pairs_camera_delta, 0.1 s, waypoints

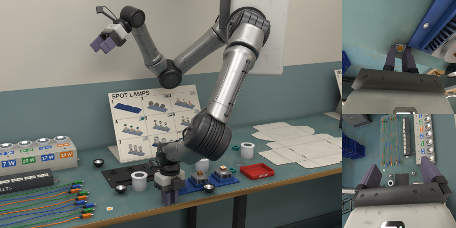R -261 -245 1546, -67 70 -23, -49 -18 85, 94. L -5 294 1456, -1 95 31, 81 -17 56, 19. Base. Camera 746, 1 -95 -31

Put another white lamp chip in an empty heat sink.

R: position x=+0 y=+0 z=+0 | L: position x=+2 y=-31 z=-7 rotation rx=-0.1 ry=+0.0 rz=-0.2 grip=-3 | base forward=+0 left=+0 turn_left=+0.0
